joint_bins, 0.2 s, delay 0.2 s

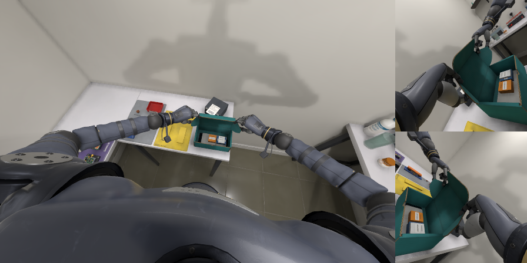R joints 30 51 -67 92 -12 19 53, 502 -119 162, 37 50 -78, 33 72 61, 14, tips 13 26 124, 16 67 125, 6 43 71, -10 40 64, -21 40 58. L joints 25 51 -64 98 -9 9 48, 492 109 160, 41 -45 -79, -40 69 -60, 17, tips 14 -24 124, 15 -70 126, 6 -44 75, -10 -40 66, -21 -40 59. Torso joints 878. Base. Head 12 62. Camera 112 14 767, 45 10 -89, 21 -98 0

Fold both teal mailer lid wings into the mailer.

126 124 129 126 123 136 118 35 128 126 128 128 128 128 128 129 129 128 129 129 128 128 128 126 124 128 126 122 134 120 44 128 128 128 128 128 128 128 128 128 128 128 128 128 128 128 128 128 128 128 128 128
